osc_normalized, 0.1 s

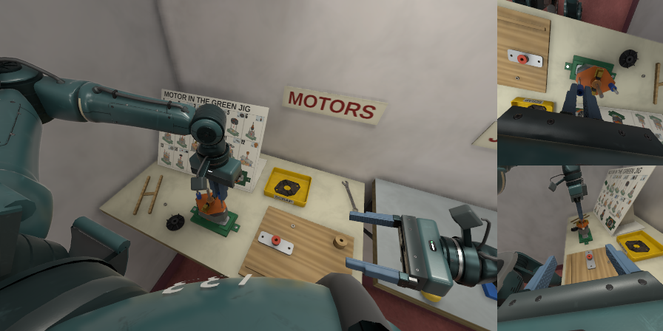R 340 -85 199, 1 95 -31, 100 -1 0, 92. L 357 229 152, -1 0 -100, 2 100 0, 13. Base. Head 24 44. Camera 104 33 554, 66 29 -69, 41 -91 0

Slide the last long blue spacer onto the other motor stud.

[0.000, 0.000, 0.000, 0.000, 0.000, 0.000, -0.67, -0.001, -0.003, -0.007, 0.000, 0.000, 0.000, 1.00, 0.000, 0.000, 0.000, 0.000, 0.000]
